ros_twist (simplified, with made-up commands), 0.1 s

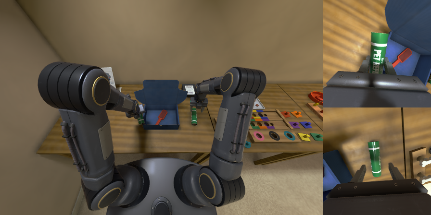R 521 -267 105, -2 -11 -99, -16 -98 11, 67. L 460 157 149, 40 0 -92, 31 -94 14, 39. Base. Head 0 53. Camera 47 -1 774, 60 0 -80, 0 -100 0

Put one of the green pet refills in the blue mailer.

right_twist: {linear: {x: 0.000, y: -0.004, z: -0.001}, angular: {x: 0.00, y: 0.00, z: 0.00}}
right_gripper: {position: 0.067}
left_twist: {linear: {x: 0.077, y: -0.178, z: -0.045}, angular: {x: 0.35, y: 0.90, z: -0.71}}
left_gripper: {position: 0.037}
cmd_vel: {linear: {x: 0.000, y: 0.000}, angular: {z: 0.00}}
head: {pan: 0.00, tilt: 0.00}
